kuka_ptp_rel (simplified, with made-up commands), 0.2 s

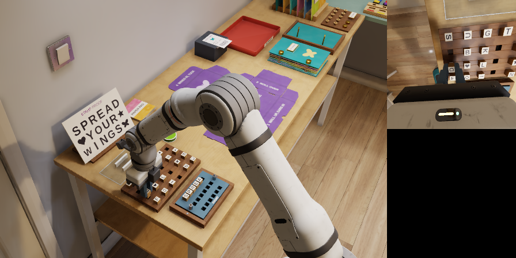R joints 10 40 101 1 39 -10, 603 -95 46, 0 1 -100, -1 -100 -1, 15. Torso joints 478. Base. Camera 99 466 993, 38 -63 -68, -84 -54 2

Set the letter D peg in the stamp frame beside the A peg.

PTP_REL {A1 0.93, A2 -2.50, A3 0.36, A4 -0.06, A5 2.20, A6 4.00}
GRIP(0.0)
